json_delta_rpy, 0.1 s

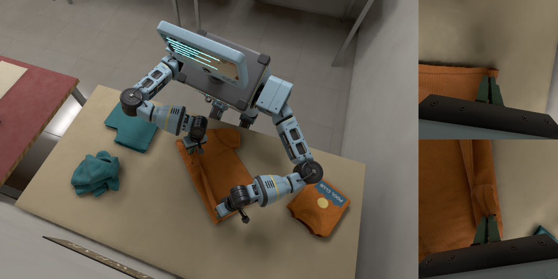R 378 -12 74, 25 -14 -96, 82 -49 29, 4. L 576 269 39, 37 -22 -90, 78 -45 43, 4. Base. Camera 769 366 1239, -38 -25 -89, -51 86 -3

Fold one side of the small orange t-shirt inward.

{"right": {"position": {"x": 6.8, "y": -3.8, "z": 6.6}, "rotation": {"roll": 0.8, "pitch": 1.5, "yaw": 0.0}, "grip": 0.03}, "left": {"position": {"x": 1.1, "y": -1.0, "z": 1.9}, "rotation": {"roll": 0.4, "pitch": 0.5, "yaw": 0.0}, "grip": 0.00}}
